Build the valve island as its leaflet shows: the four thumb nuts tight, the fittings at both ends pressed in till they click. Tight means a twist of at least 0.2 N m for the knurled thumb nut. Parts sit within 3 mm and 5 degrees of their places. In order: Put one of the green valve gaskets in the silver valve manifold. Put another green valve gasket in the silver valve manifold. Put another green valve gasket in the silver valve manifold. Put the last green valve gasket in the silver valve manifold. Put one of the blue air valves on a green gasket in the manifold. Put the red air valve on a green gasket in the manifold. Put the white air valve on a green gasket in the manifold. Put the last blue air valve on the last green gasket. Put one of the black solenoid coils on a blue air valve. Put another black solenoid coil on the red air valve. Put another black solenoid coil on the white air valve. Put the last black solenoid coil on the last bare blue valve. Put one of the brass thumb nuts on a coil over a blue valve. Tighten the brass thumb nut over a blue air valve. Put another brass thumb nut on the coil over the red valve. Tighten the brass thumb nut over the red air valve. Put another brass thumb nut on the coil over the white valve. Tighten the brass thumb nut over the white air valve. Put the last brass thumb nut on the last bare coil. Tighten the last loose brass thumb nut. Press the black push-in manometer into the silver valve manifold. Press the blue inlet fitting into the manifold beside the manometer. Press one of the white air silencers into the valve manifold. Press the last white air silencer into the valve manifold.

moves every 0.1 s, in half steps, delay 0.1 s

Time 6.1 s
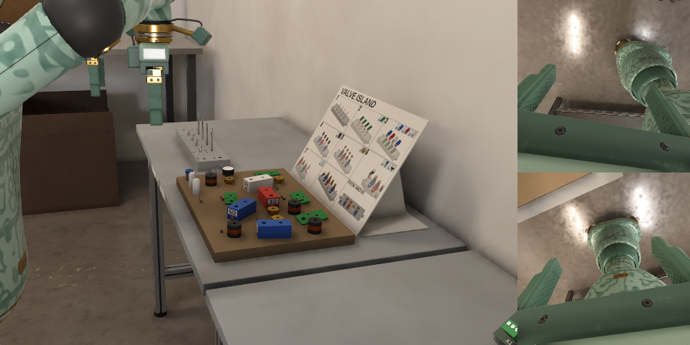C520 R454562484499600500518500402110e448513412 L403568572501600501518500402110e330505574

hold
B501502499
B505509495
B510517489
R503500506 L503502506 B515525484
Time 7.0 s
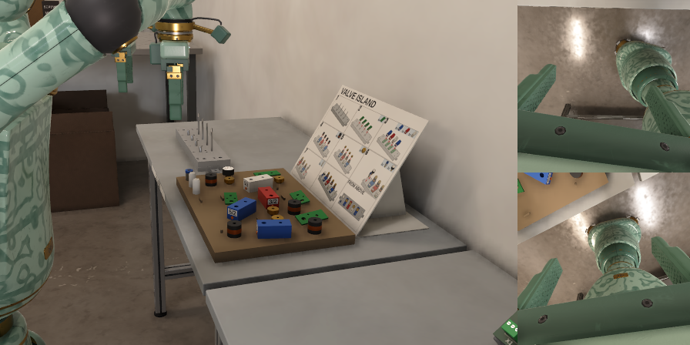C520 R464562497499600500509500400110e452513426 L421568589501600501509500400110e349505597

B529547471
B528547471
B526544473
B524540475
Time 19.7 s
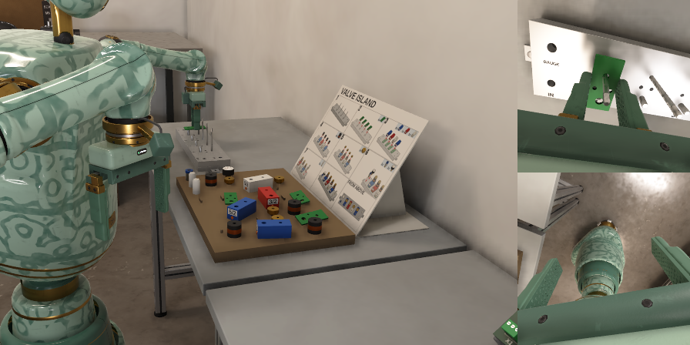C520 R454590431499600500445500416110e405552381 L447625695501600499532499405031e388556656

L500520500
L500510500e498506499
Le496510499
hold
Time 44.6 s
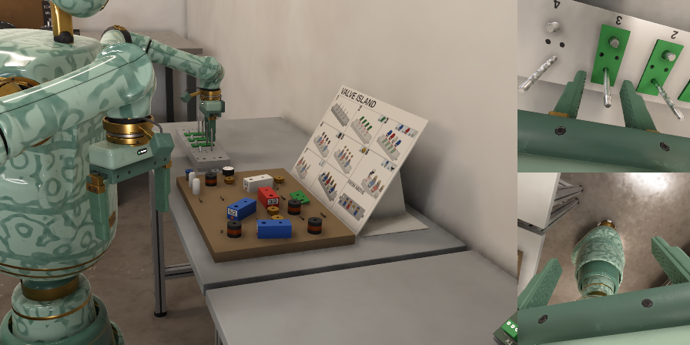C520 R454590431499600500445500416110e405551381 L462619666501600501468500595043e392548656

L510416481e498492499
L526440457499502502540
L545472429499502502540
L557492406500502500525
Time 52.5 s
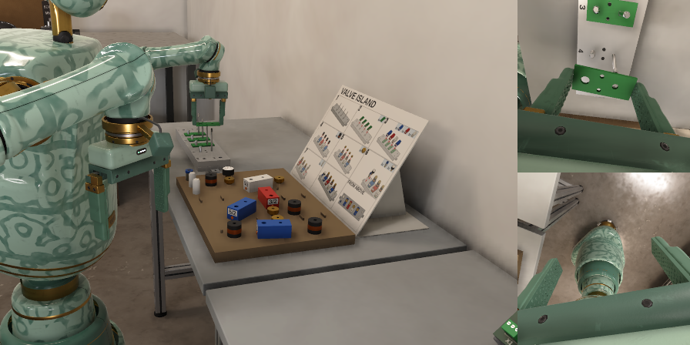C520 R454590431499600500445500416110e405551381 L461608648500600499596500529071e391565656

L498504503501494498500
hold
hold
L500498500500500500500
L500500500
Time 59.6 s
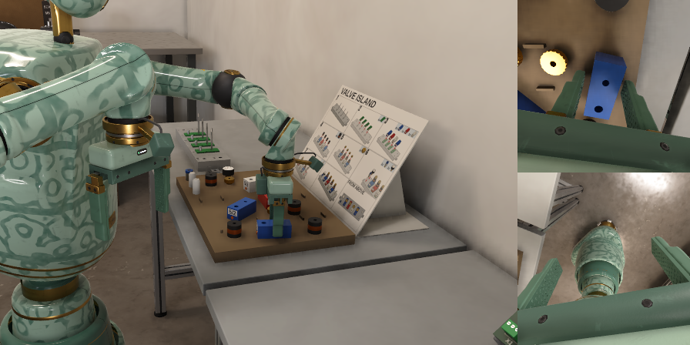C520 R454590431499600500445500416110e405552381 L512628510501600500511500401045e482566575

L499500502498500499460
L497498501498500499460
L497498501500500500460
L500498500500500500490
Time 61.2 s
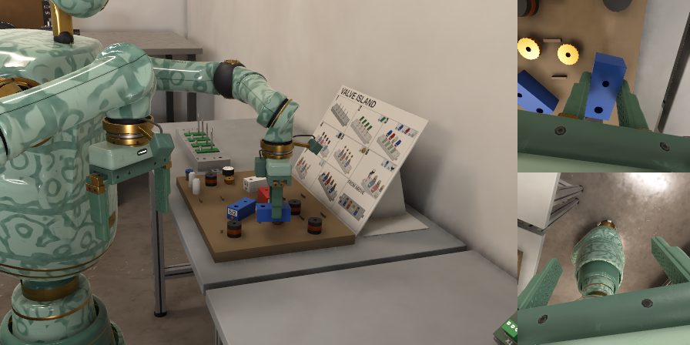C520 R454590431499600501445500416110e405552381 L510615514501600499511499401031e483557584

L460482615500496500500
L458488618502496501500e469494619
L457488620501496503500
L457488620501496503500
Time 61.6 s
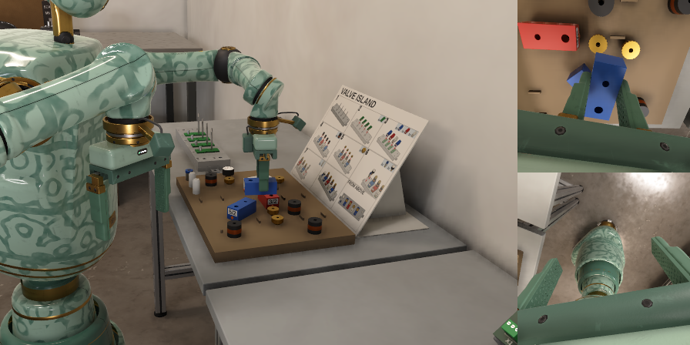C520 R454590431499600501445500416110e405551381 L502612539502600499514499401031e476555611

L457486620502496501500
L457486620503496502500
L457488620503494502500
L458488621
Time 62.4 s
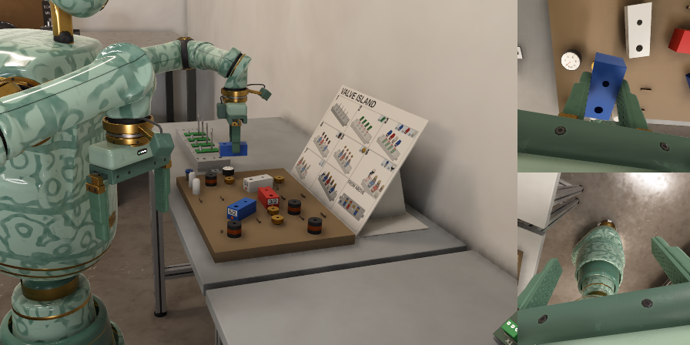C520 R454590431499600501445500416110e405551381 L485607588502600499519499402031e442554647

L457488620
L458488621502496501500
L458488621502494501500
L458490621
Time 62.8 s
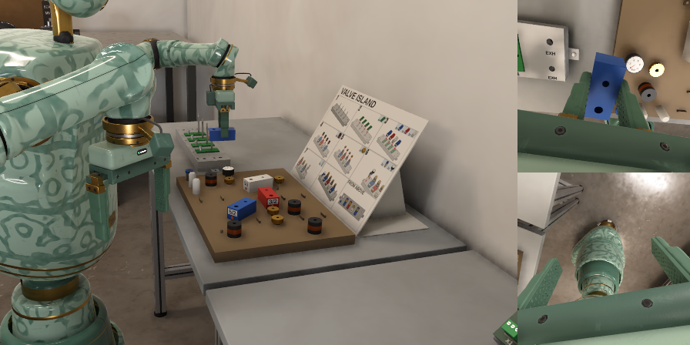C520 R454590431499600501445500416110e405551381 L475604614502600499523499403031e416557656

L458494621502496501500
L457494623502496501500e421516496
L457496623502496501500e435520493
L458498621502496501500
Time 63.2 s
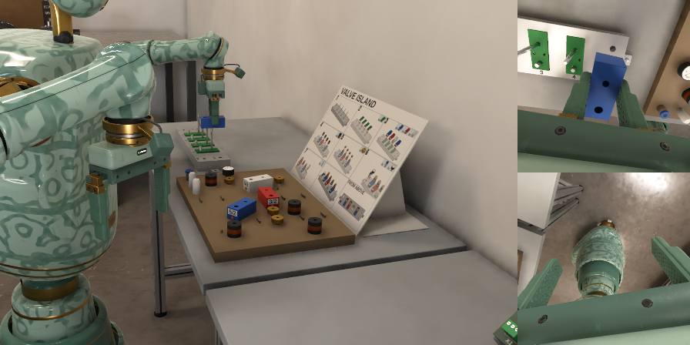C520 R454590431499600501445500416110e405552381 L466603640502600499526499403031e396560657

L457498620502496501500
L456498622503494499500e467512492
L457498623503494499500e482516495
L458500621e494512498
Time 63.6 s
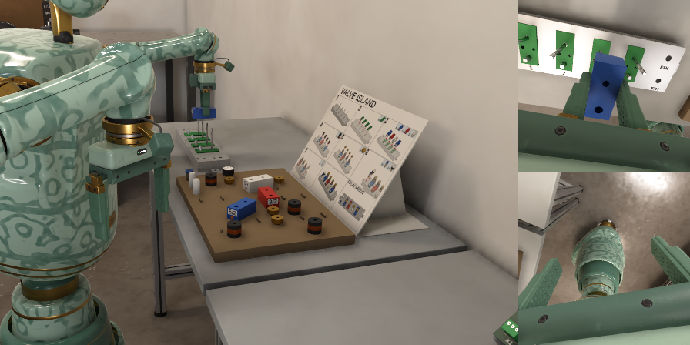C520 R454590431499600500445500416110e405552381 L457603666502600499529499404031e386563655

L458502614502496501500e504508501
L463502600e509508504
L475510567
L487516537504498501500
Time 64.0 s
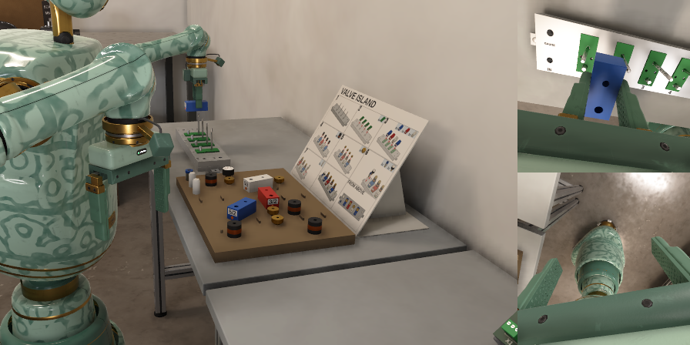C520 R454590431499600500445500416110e405552381 L448603692502600499532498405031e388565655

L495512516
hold
L497498501500500500500
hold
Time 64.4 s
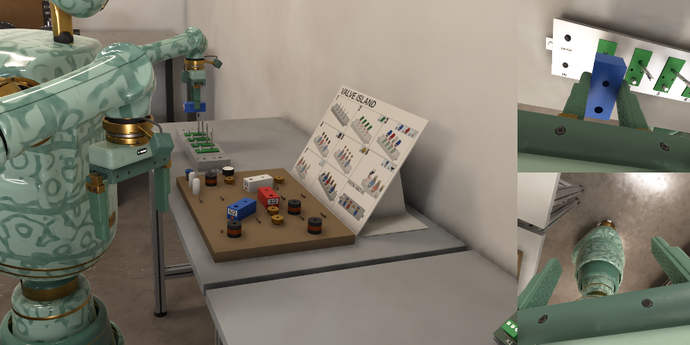C520 R454590431499600500445500416110e405552381 L447606695502600501532500405031e388566655

L500500500
L500502500
L500504500
L500506500
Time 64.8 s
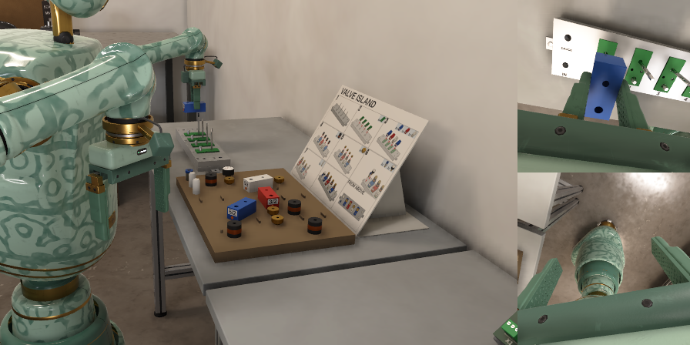C520 R454590431499600500445500416110e405552381 L447606695502600500532500405031e388566655

L498508499
L498508499
L500508500498502499500
hold
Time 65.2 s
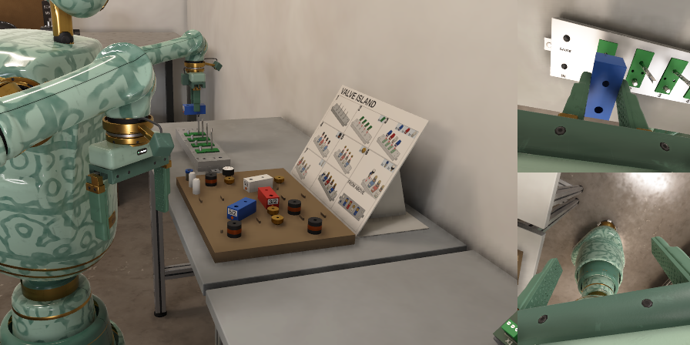C520 R454590431499600500445500416110e405552381 L447608695502600500532500405031e387566655

L500500500500500500500
hold
L498498499
L498502499
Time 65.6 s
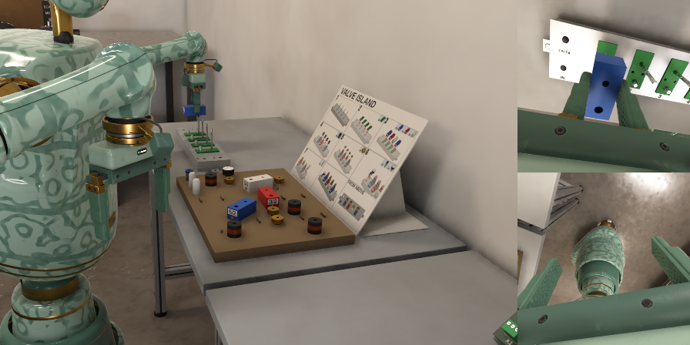C520 R454590431499600500445500416110e405552381 L447609695502600500532499405031e387566655

L498516499
L500530500
L500546500e498520496
L500556500
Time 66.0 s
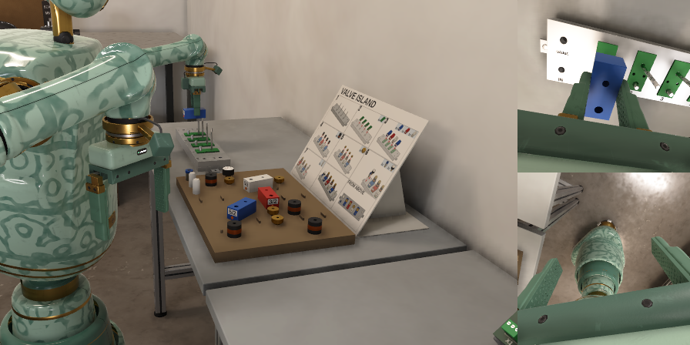C520 R454590431499600500445500416110e405551381 L447614695502600500532499405031e387569655

L500548500
L498532499
L498522499
L500518500
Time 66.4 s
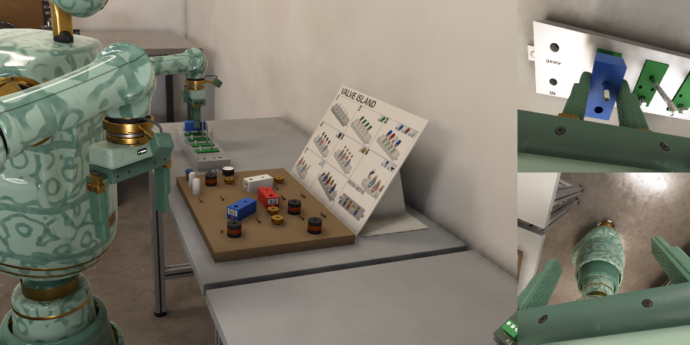C520 R454590431499600500445500416110e405551381 L447623695502600500532499405031e386571654

L499510502
hold
hold
L498500499500500500512
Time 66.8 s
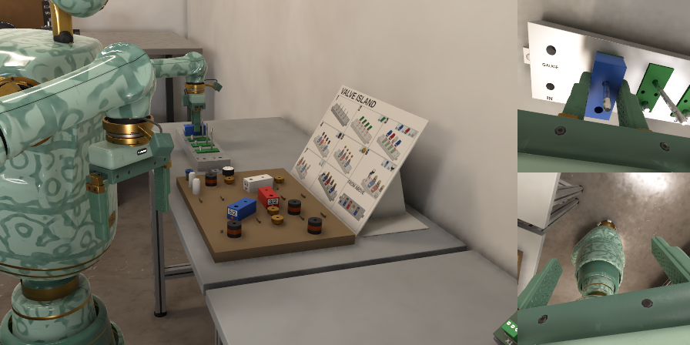C520 R454590431499600500445500416110e405551381 L447625695502600500532499405031e386571654

hold
hold
L500500500
L500496500
L500482500
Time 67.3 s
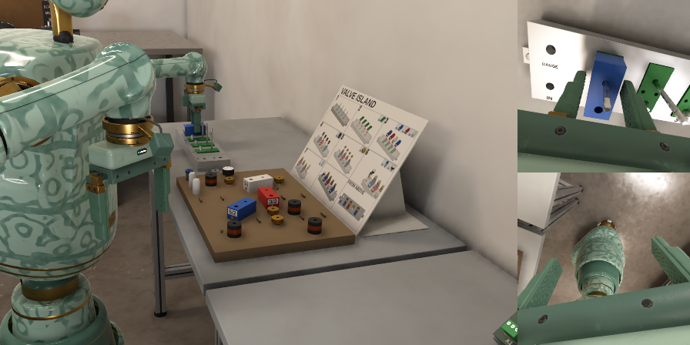C520 R454590431499600500445500416110e405551381 L447626695502600500532499405043e386571654

L500464500e503496502
L501436498e503492502
L504414491500502500500
L514428464500512500500
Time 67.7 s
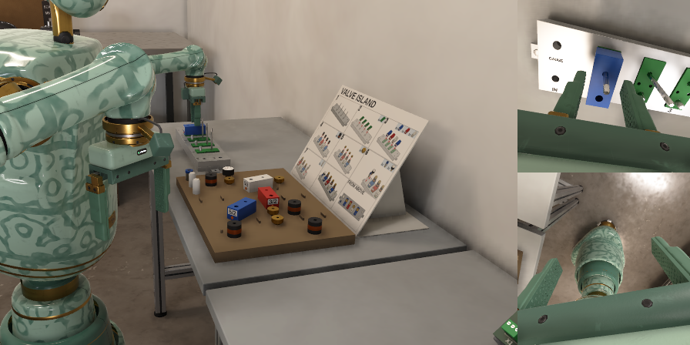C520 R454590431499600500445500416110e405551381 L447617695502600500532499405043e387570654

L527454434499522502503
L540478407499530502500e502492501
L549492389500536500500e508496503
L549498382500538500500e517496504
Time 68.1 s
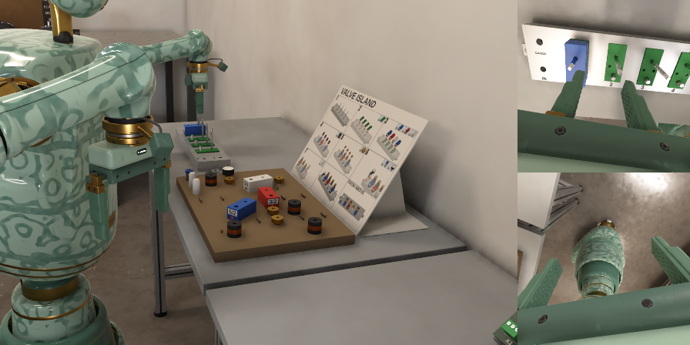C520 R454590431499600500445500416110e405552381 L454606679502600500514500401046e387566655

L549500379499540502500e527492506
L550502377497540501500e542488509
L552502378497538501500e552484508
L552502378497538501500e564482509
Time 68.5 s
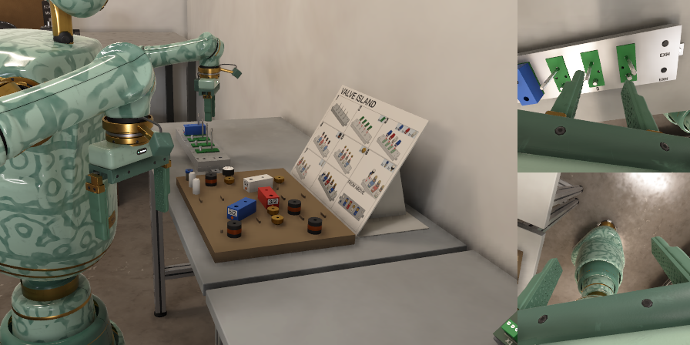C520 R454590431499600500445500416110e405551381 L464606656502600501488501401046e392564656

L550502377497540501500e576480505
L550506377497538501500
L550510377498538499500
L549514379498540499500
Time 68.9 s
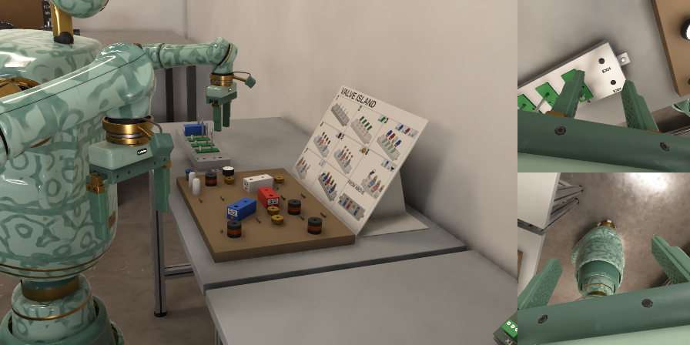C520 R454590431499600500445500416110e405552381 L477607627501600500457501410046e414558657

L550516380498538499500
L550518377497538501500e618472463
L549518379497540501500
L549516382498540499500
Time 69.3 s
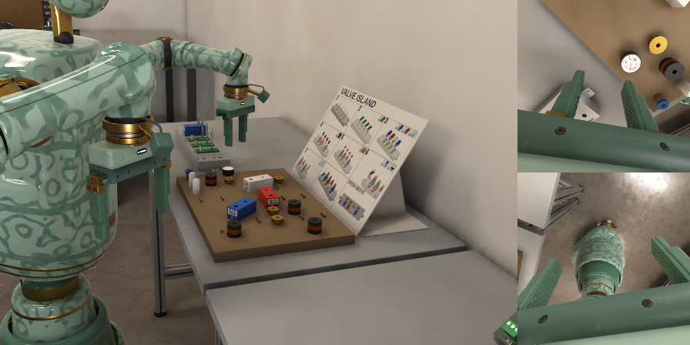C520 R454590431499600500445500416110e405551381 L488610601500600500433500426046e439553649

L549518379498538499500
L550518377498538499500
L548518381498538499500
L546518387498536499500
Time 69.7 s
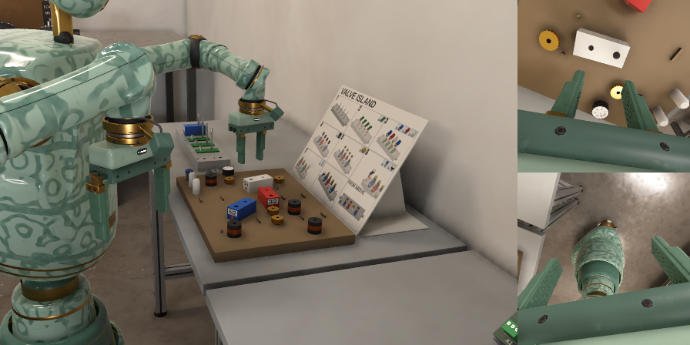C520 R454590431499600500445500416110e405551381 L498614578500600500416500445046e457552637

L541516398498532499500
L530512426498524499500
L518506454497516498500
L507502478
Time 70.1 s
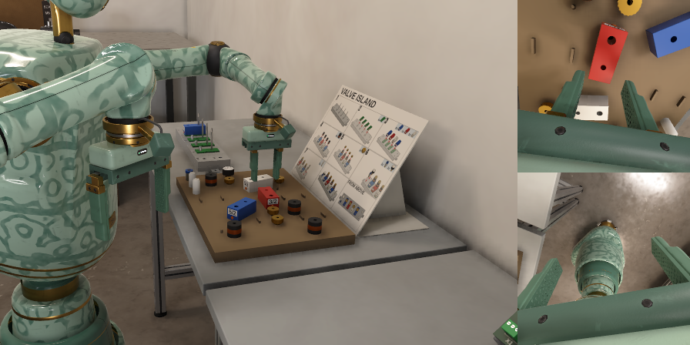C520 R454590431499600500445500416110e405552381 L507617556499600500405499468046e473554618

L502500494
hold
hold
L500512500
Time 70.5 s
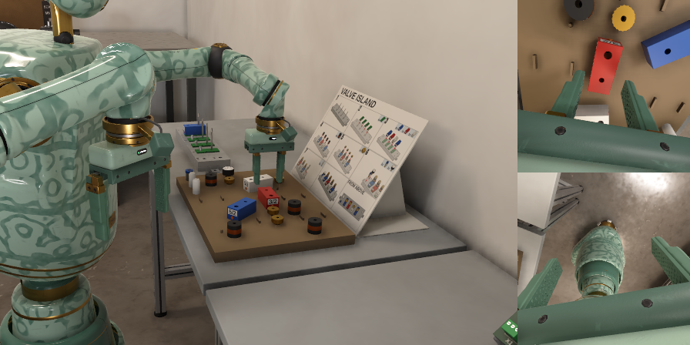C520 R454590431499600500445500416110e405552381 L508617554500600499405500469046e473555617

L500524500
L501536498
L501540498
L500534500
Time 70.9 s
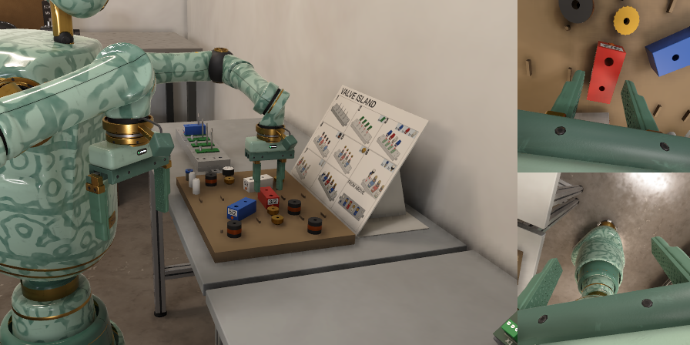C520 R454590431499600500445500416110e405552381 L508625554500600499405500469046e473559617

L499522502
hold
hold
hold
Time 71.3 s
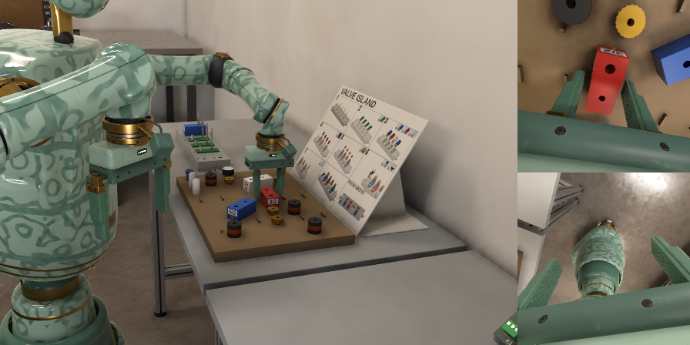C520 R454590431499600500445500416110e405552381 L508628554500600499405500469046e473561617

L500500500501500498460
L500500500501500498460
L498500499500500500460
hold
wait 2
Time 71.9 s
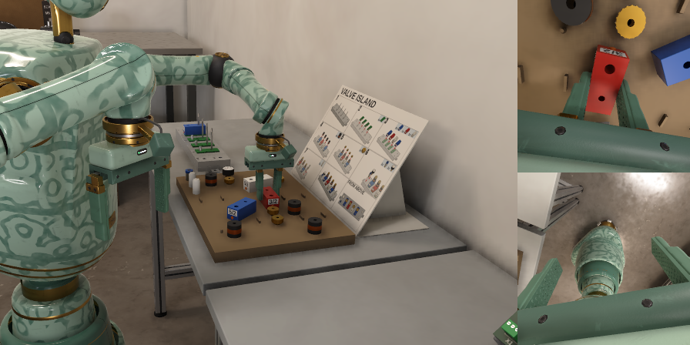C520 R454590431499600500445500416110e405552381 L508628554501600499405501469031e473561616

L499484502
L499466502500502500500
L495444511500504500500
L486430524500508500500
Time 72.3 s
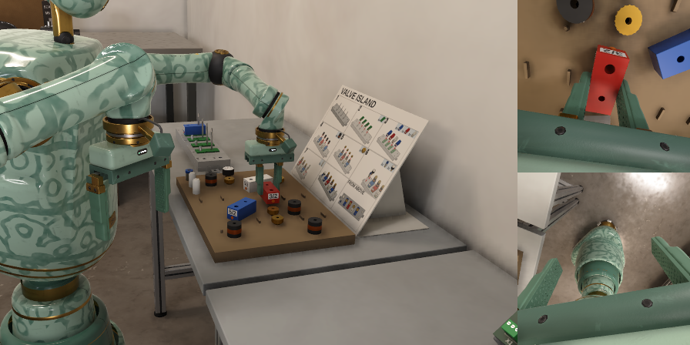C520 R454590431499600500445500416110e405552381 L508621555501600499404501471031e472557618

L474442557500520500500
L460464589502532501500
L454476606502538501500
L450480613502540501500
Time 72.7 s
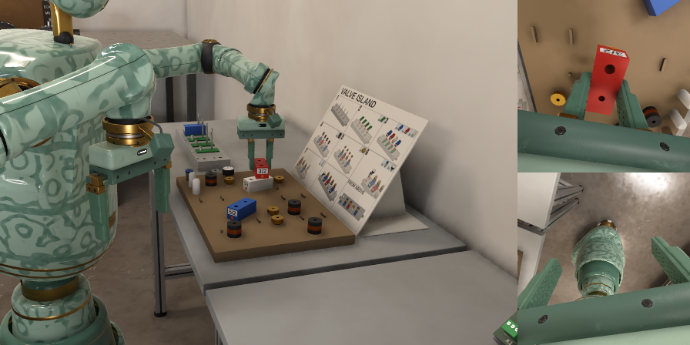C520 R454590431499600501445500416110e405552381 L500612572501600499400501492031e461554633

L448482615501540503500
L449482613501540503500
L450482613502540501500
L448482615502540501500
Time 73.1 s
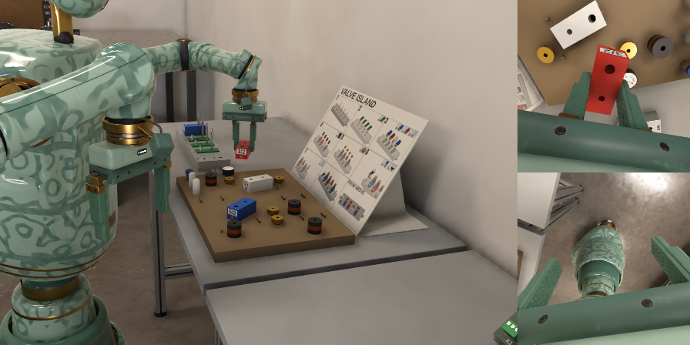C520 R454590431499600501445500416110e405552381 L491608594501600499402501518031e445555646

L448482615502540501500
L448484615502540501500
L448486615502540501500
L448486615502540501500
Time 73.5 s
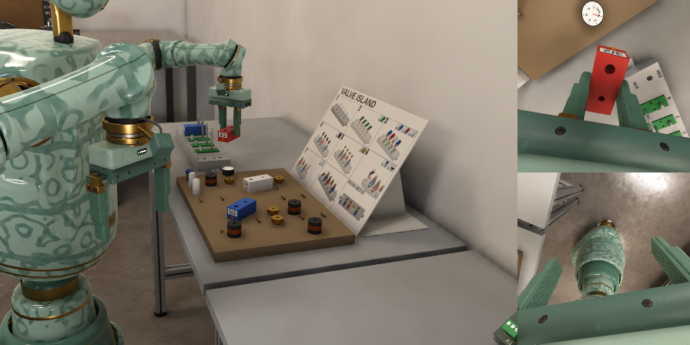C520 R454590431499600501445500416110e405552381 L478604621501600499413501550031e415557657

L448488615502540501500
L450492616502540501500e418516501
L450496616503540499500e426524496
L448498615500538500500e435526493
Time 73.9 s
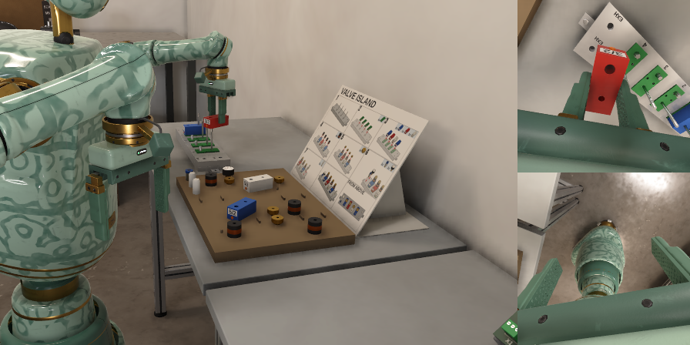C520 R454590431499600501445500416110e405552381 L468603643501600499430501571031e400559657

L448498615502538501500
L450500613502540501500
L451500607502538501500
Re498500499 L457502594503532499500e483522493
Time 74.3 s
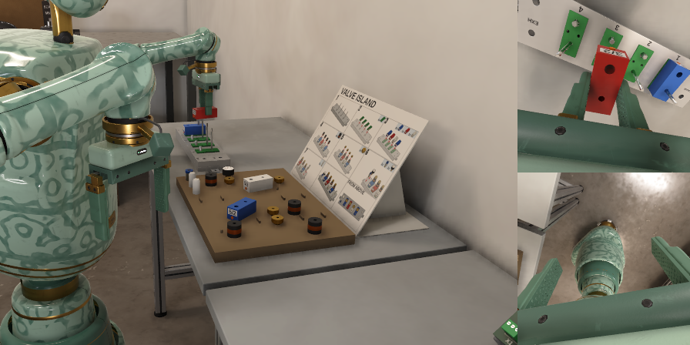C520 R454590431499600500445500416110e405551381 L457603668501600499454501589031e388564655

L471510565503522499500
L484518535502512501500
L493512514502506501500
hold
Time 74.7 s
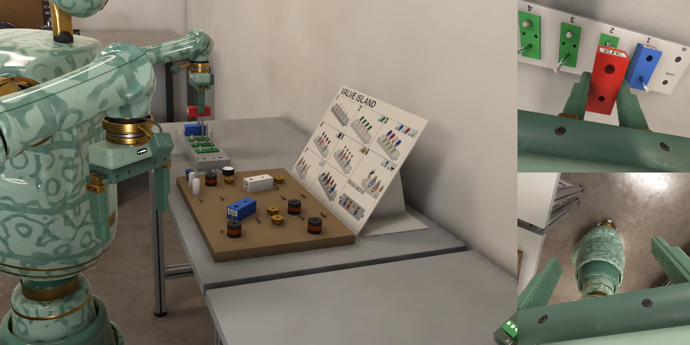C520 R454590431499600500445500416110e405551381 L452606680500600500467501595031e386568654

hold
hold
L498504499
L498508499
L498510499
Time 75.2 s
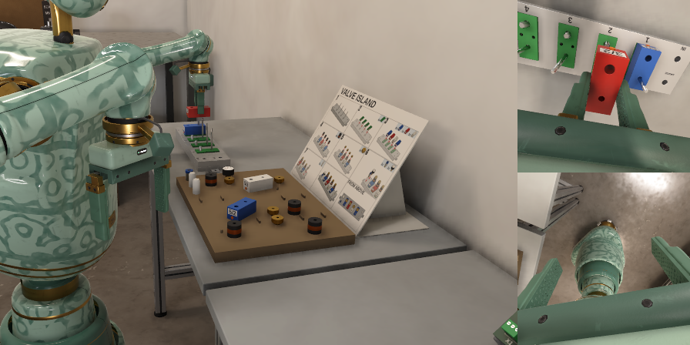C520 R454590431499600500445500416110e405551381 L451607680501600500467500595031e386568654

L498510499
L500506500
hold
hold
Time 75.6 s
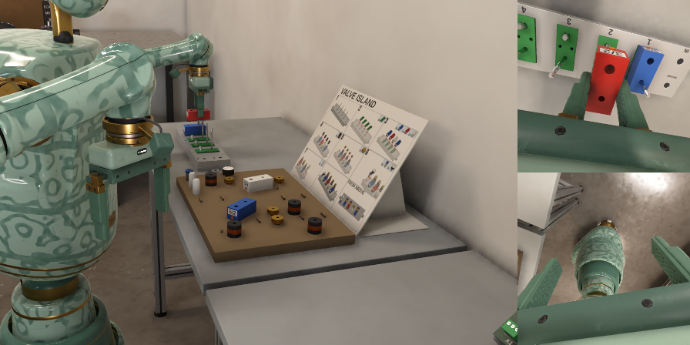C520 R454590431499600500445500416110e405551381 L452609680501600500467500595031e385569654

hold
L500516500
L500534500
L497548501e496524495
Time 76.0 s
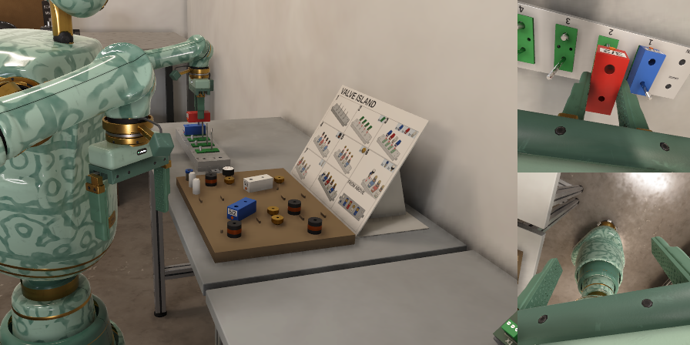C520 R454590431499600500445500416110e405551381 L452612680500600500467500595031e385570654

L497556501e493528493
L500546500e496520495
L500532500e499512497
L500524500
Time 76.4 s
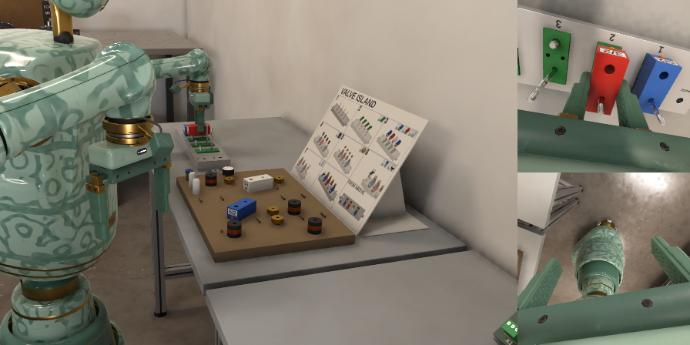C520 R454590431499600500445500416110e405551381 L452623680500600500467500595031e385574653

L498518499
L498510499
hold
hold
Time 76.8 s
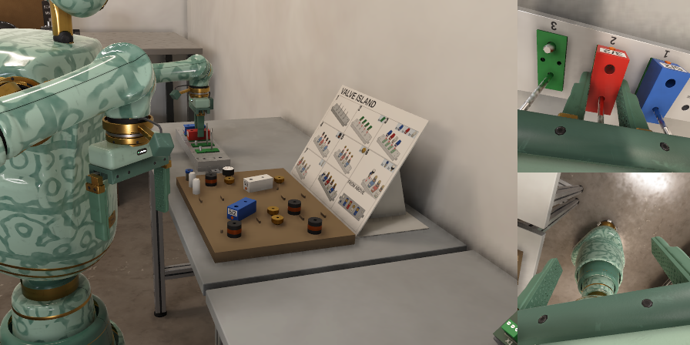C520 R454590431499600500445500416110e405551381 L451625680500600500467500595031e384575653

L500500500502500501512
hold
hold
hold
L500492500
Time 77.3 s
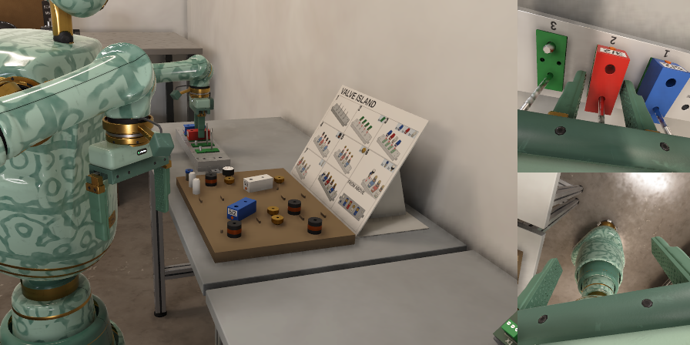C520 R454590431499600500445500416110e405551381 L452625680500600501467499595043e385575653

L500478500
L500454500
L498428499e504480505
L505422484
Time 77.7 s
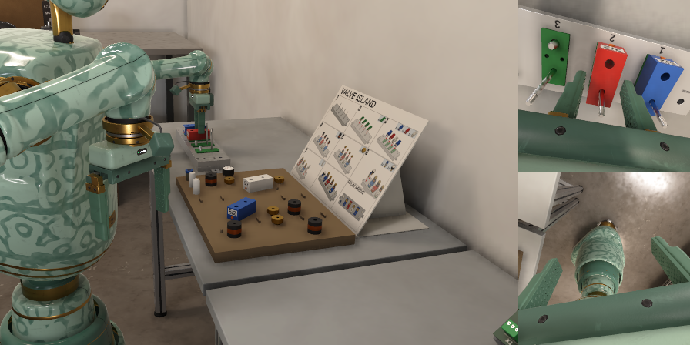C520 R454590431499600500445500416110e405551381 L452618680500600501467499595043e385572654

L518436462500498500500
L533460435500496500503
L544482412497496501500
L551496394497494501500e535484509
